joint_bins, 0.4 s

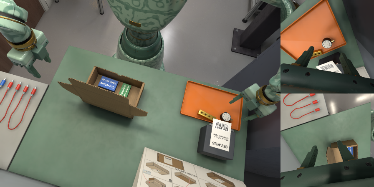R joints 95 36 -72 92 127 -127 8, 556 -195 1014, 10 0 -100, -100 0 -10, 56. L joints 95 93 -98 96 119 -80 -16, 410 542 884, 16 -12 -98, 64 77 1, 74. Torso joints 281. Base. Camera 741 188 1591, -34 -6 -94, -33 94 6

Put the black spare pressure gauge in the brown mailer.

128 128 128 128 128 128 128 131 111 117 116 119 117 165 113 147 128 128 128 128
